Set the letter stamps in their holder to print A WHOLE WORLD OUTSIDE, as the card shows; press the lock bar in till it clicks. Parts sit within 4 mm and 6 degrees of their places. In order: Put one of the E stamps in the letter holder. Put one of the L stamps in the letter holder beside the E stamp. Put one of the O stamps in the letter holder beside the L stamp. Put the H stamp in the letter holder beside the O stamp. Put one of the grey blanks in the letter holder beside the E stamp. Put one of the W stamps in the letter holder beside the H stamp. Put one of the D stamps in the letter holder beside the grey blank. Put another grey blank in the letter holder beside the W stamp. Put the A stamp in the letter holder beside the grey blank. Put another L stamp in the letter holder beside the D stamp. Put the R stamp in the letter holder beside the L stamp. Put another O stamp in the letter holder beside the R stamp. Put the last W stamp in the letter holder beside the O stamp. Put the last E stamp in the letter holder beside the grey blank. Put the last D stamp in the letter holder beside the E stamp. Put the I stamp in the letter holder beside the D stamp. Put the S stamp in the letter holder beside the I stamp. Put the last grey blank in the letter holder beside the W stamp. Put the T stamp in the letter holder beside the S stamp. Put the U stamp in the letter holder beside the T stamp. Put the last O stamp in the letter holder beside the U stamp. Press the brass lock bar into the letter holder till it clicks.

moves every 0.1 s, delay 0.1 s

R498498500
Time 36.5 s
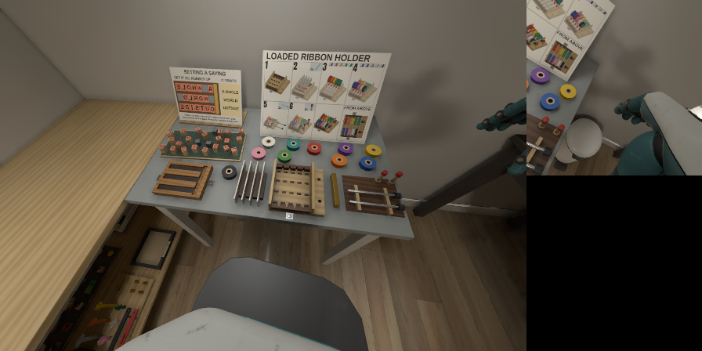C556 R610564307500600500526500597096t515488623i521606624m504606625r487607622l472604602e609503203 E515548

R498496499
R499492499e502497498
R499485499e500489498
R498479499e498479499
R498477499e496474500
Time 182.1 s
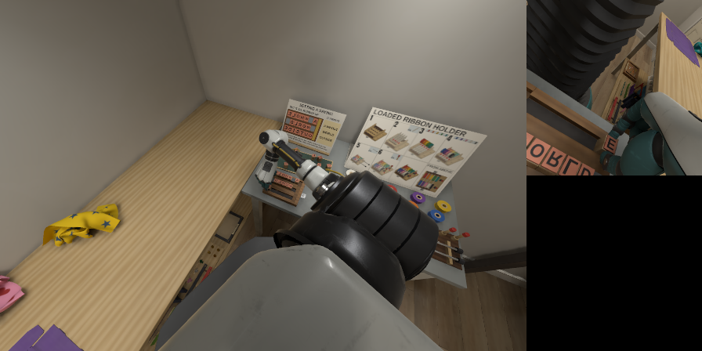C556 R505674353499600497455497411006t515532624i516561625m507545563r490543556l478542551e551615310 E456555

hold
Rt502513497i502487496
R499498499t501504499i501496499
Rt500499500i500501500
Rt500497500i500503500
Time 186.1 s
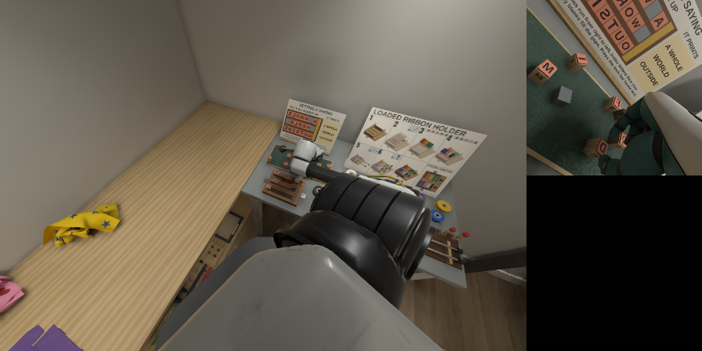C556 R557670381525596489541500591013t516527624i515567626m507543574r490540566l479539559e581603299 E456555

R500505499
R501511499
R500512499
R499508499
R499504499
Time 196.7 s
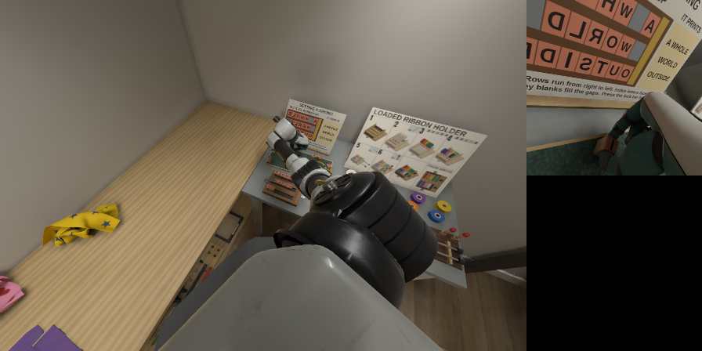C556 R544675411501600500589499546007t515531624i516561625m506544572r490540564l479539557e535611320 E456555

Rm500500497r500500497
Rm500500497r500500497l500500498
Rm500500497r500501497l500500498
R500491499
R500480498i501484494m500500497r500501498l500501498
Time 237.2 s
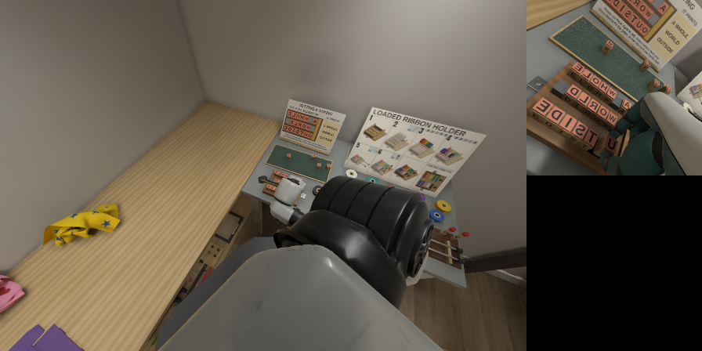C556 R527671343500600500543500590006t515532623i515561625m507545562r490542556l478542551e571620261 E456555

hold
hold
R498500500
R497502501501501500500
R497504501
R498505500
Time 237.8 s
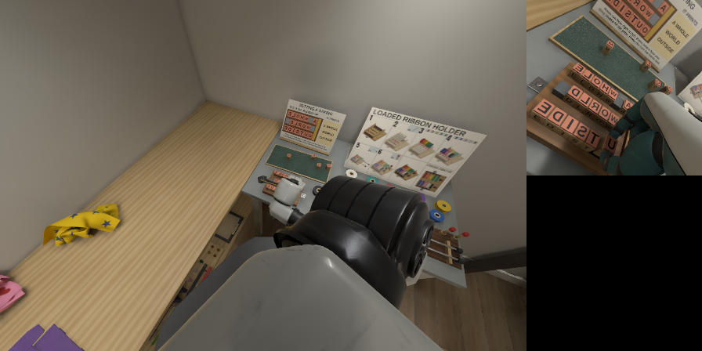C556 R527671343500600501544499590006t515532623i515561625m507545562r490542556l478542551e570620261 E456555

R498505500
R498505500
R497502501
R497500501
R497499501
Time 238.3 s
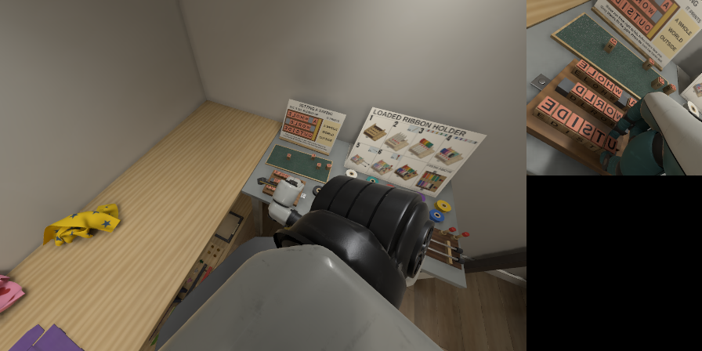C556 R526674344500600501544499590007t515532623i515561625m507545562r490542556l478542551e569621260 E456555

hold
hold
Rt501511497i502489496r500501500
Rt500504499i500496499
Rt500499500i500501500r500499500
Rt500497500i500503500r500499500
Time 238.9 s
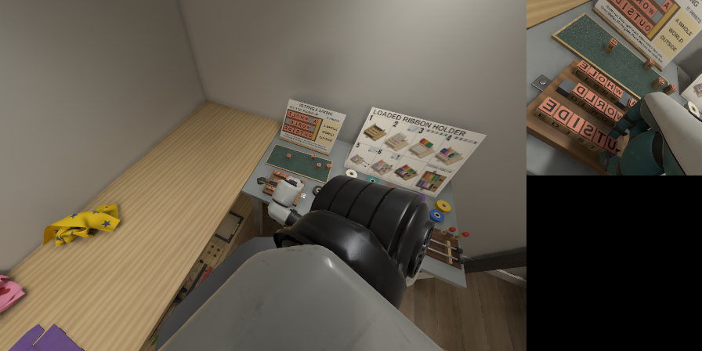C556 R526674344500600501544499590007t515531623i515561625m507545562r490542556l478542551e568622260 E456555

hold
hold
hold
Ri500502500m500499505r500499504l500500503
R499496499m500499506r500499503l500499503
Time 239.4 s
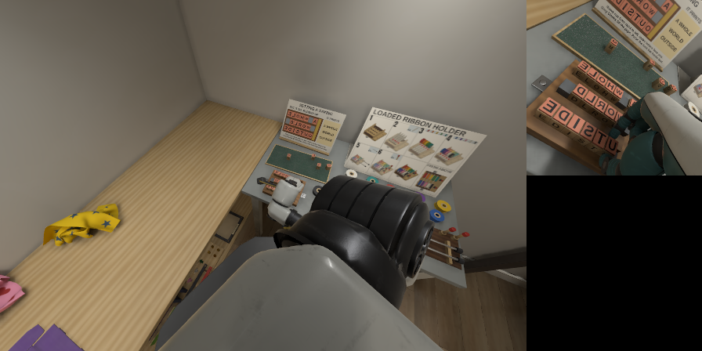C556 R526674344500600501544499590011t515528624i515564625m507545562r490541556l478542551e568622260 E456555

R499487500t500499501r500499507l501498506
R503479503499502501500
R520480516499512501500m500498504l500500503
R538486528499522500500r500500502l500500502
R548492536500528499500m500499503r500500502
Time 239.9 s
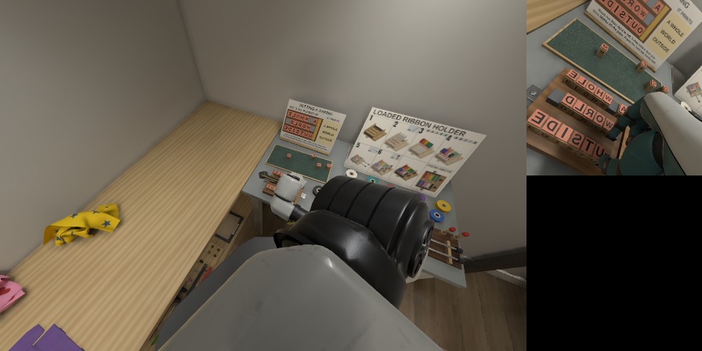C556 R530668347499600500550500586013t515527624i515566625m507543569r490540564l479540557e575618268 E456555

R550495538500530499500m500501502
R550496537500530499500l500499501
R549497536500530499500
R549498536500530500500m499501502
R549498536500529500500
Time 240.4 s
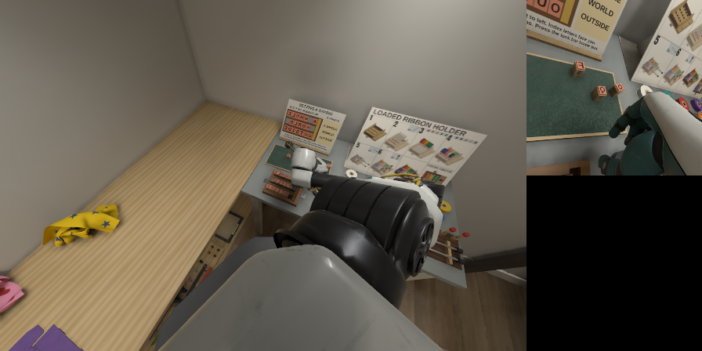C556 R556666365500600500587500549012t515527624i515566625m507543573r490540566l478539559e589593298 E456555

R549499536500528499500
R545502532500526499500
R531507522500519500500i499500500
R517510511500511500500
R506507503500505499500
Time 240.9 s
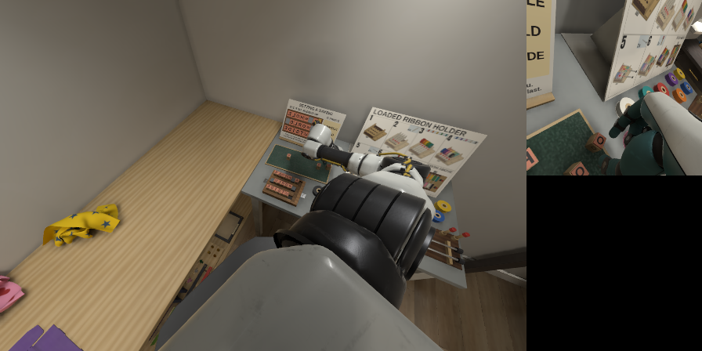C556 R579667382500600500600500505013t515527624i516566625m506543574r490540566l478539560e582593309 E456555

R500502499500501499500
hold
hold
hold
hold
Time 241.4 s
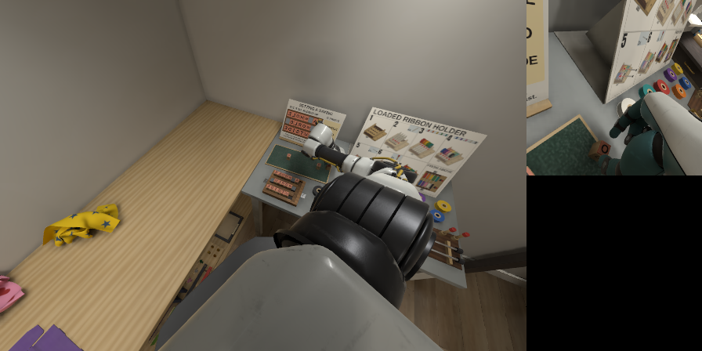C556 R582670384500600500600500499013t515527624i515567625m506543574r490540566l478539560e579597309 E456555

R498505499
R498510498500501500500
R498511498
R499508498
R499504499
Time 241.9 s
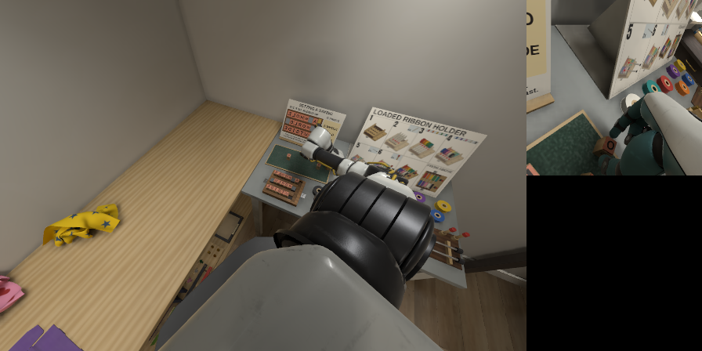C556 R582674383500600500600500498013t515527624i515567625m506543574r490540566l478539560e576601308 E456555

R499500499
hold
hold
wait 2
R500497500
hold
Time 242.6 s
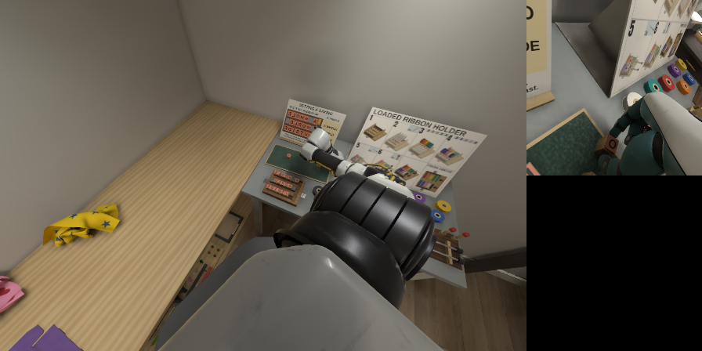C556 R582675383500600500600500498013t515527624i515567625m506543574r490540566l478539560e575602308 E456555

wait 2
Rt500506500i500496500
hold
Ri500496500
Rt500501500i500499500
Rt501506498i501494498m500500499
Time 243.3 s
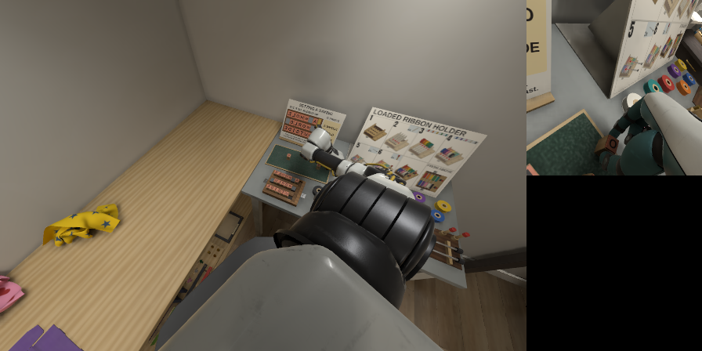C556 R582675383500600500600500498008t515531625i515564625m506543574r490540566l478539560e575602308 E456555

Rt501513496i502488496m500500497r500500497l501501498
Rt502517494i503484495l501501497
Rm500500497r500500497
Rm500500497r500500497l501500498
R499497499i502484495m500500497r500500497l500500498
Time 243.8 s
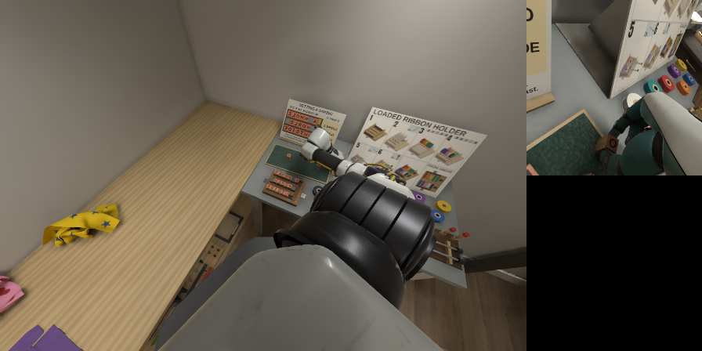C556 R582675383500600500600500498005t515533624i516563625m506544571r490540563l479540557e575602308 E456555

Rm500500497l500500498
Rm500500497r500500497l500500498
R499492499
R500482499m500500497r500501497l500501498
R497473497500499500500
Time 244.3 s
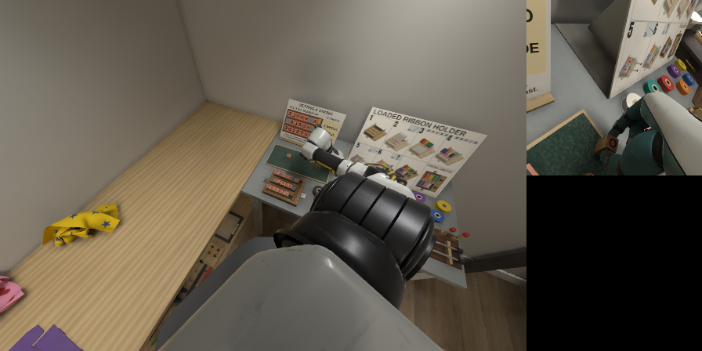C556 R582674383500600500600500498005t515533624i516563625m506544567r490540559l479540554e576601308 E456555

R492471493500498500500m500500497l500501498
R480476484500494500500
R465485471500488500500m500501498r500501499l500501499
R454492461499482500500
R451496458499478500500
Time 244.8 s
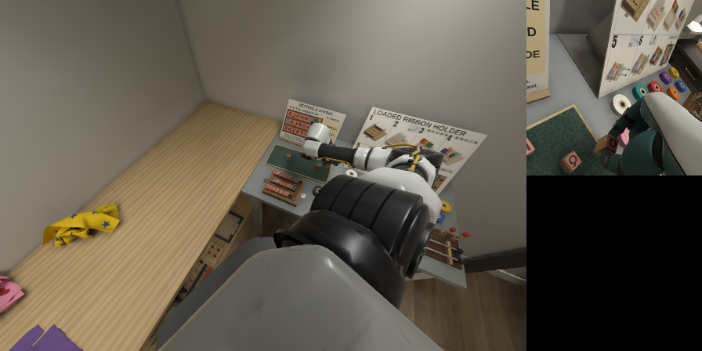C556 R574663377500600501600499508005t515533624i516563625m506544563r490541557l478541551e588583310 E456555

R451498459499474501500r499502499
R451500460499471501500
R452501460499467500500
R452501460500464500500
R454503463501463500500
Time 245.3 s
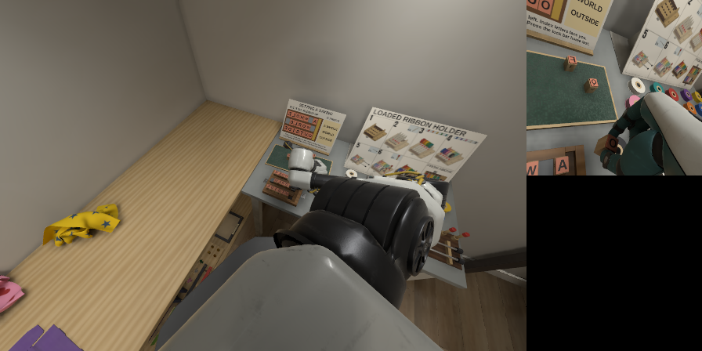C556 R551662358500600500587500549005t515533624i516563625m506545562r490543556l478542551e590597293 E456555

R456509466501462500500
R466515474500470500500
R482520487500484500500
R494518497
R499510500
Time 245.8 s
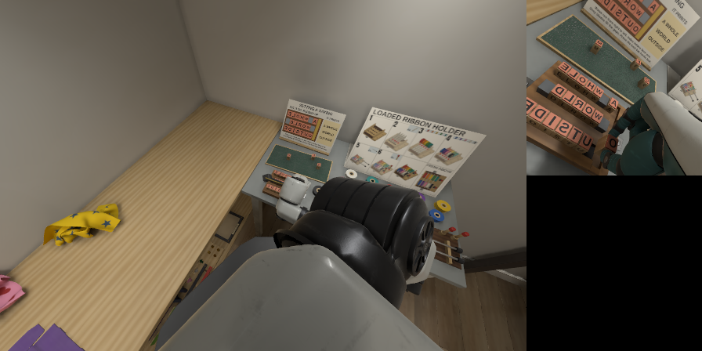C556 R532667342501600500545500589005t515533624i516563625m506545562r490543556l478542551e578615263 E456555

hold
R499499500
hold
R498499499502501500500
R497501499504503499500t503515495
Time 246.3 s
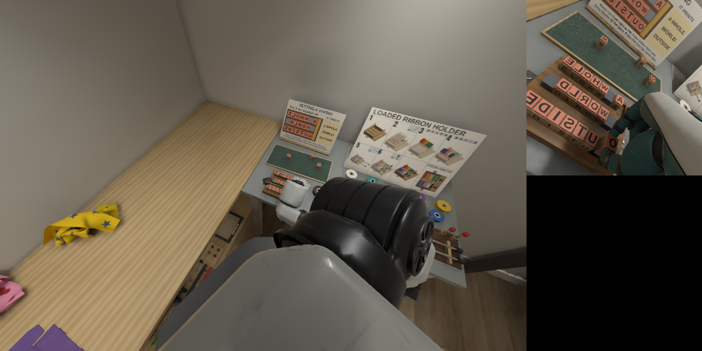C556 R531671341500600500543500590005t515533624i516563625m506545562r490543556l478542551e577616261 E456555

R497502498504503498500
R498501499
R499502500
R499503500
R498504500
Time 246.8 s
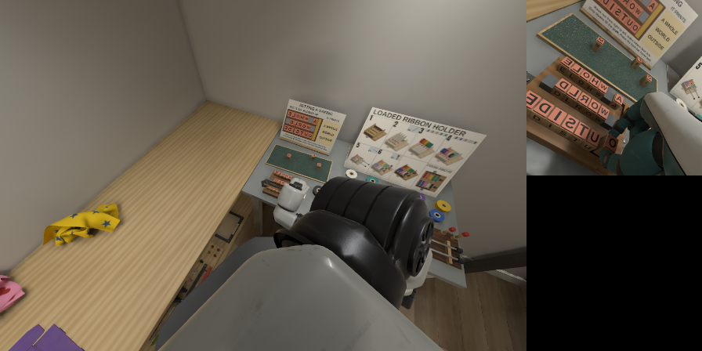C556 R531672341502600505546495589006t516533624i516563625m506545562r490543556l478542551e573618258 E456555

R498504500
R497503500
R496501501
hold
R497499501
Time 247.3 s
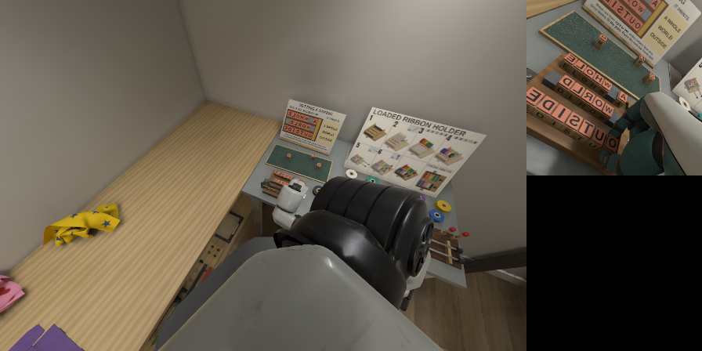C556 R530674341502600505546495589006t516533624i516563625m506545562r490543556l478542551e571619257 E456555

hold
hold
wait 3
R498500500
hold
hold
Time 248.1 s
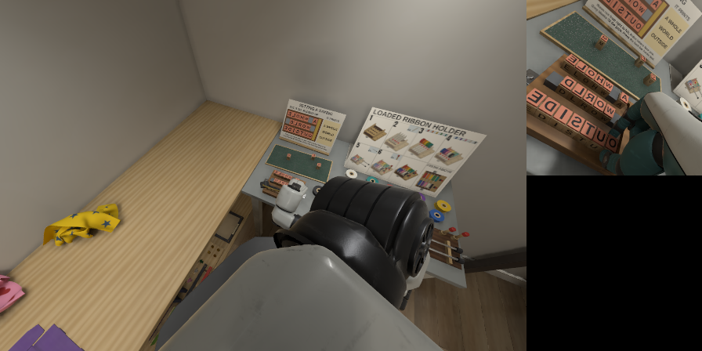C556 R530674341502600505546495589006t516533624i516563625m506545562r490543556l478542551e571620257 E456555

hold
Rt501508498i501492498
Rt500499500i500499500
Rt500498500i500502500
Rt500497500i500503500
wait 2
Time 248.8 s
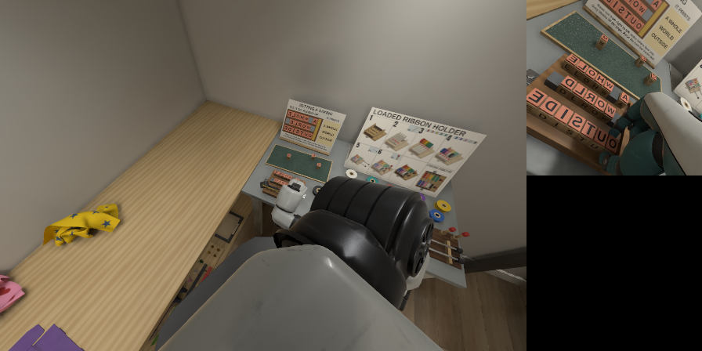C556 R530674341502600505546495589009t516531624i516565625m506545562r490543556l478542551e571620257 E456555

Rt500498500m500499504r500498504l501498502
Ri499500500m500499506r500499504l501498503
Rt499498500m500501507r500498507l501498506
Rm500501505
R499492501499500500500m500501504r500500503
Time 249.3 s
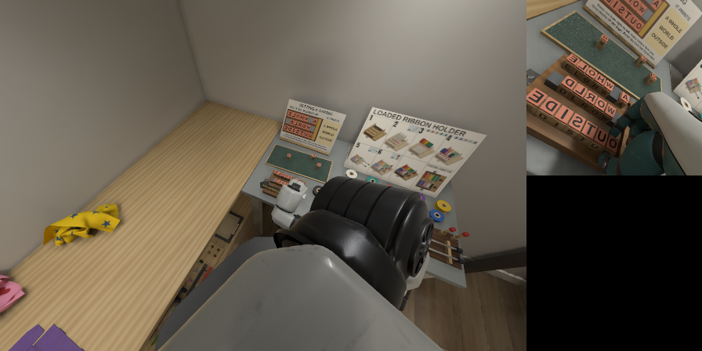C556 R530674341502600505546495589013t515528624i515567626m506544569r490541562l479539556e571620257 E456555

R499481501497500502500t500499500r500500502l500500502
R495473505496497501500m500500502r500500502l500500502
R488472512496491499500m500500502
R477475525497482496500r500500502
R465481539498471494500m500499501
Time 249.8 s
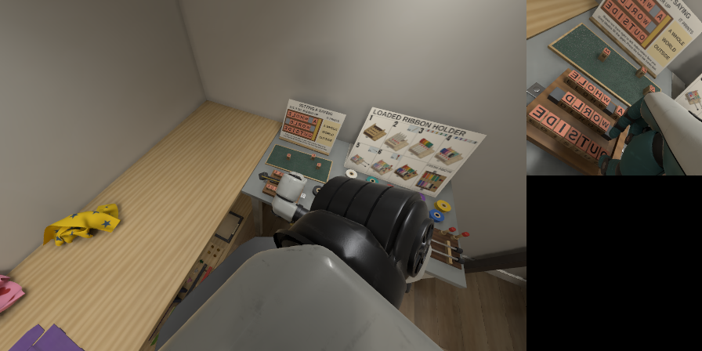C556 R527664345501600499538500593014t515527624i515567626m506544573r490541565l478539559e575617265 E456555

R458486547499463492500m500499501
R458488550500459492500
R461487551501457492500m500500501
R465487552503454493500
R472486550504453494500
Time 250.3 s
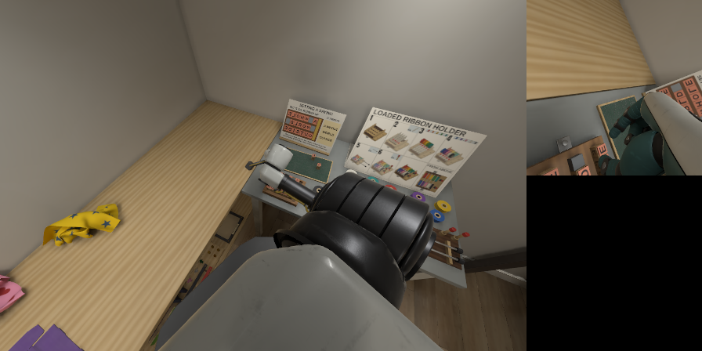C556 R507657370515599504468501595013t515527624i515566626m506544574r490541566l479539559e566620286 E456555

R481486546504454496500
R490486540504457498500
R500487534503460499500
R509488529502463500500
R518489523500467501500
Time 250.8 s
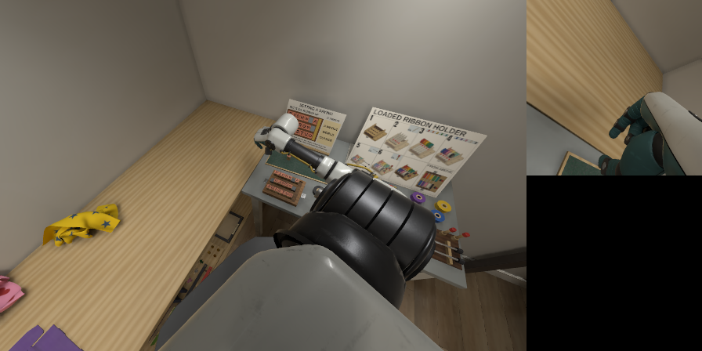C556 R501651393512597522410501544013t515527624i515566626m506544574r490541566l479539559e567607309 E456555

R526488518499470501500
R537488512498472501500
R544489508497474501500
R552490503495477500500
R558490497494480500500
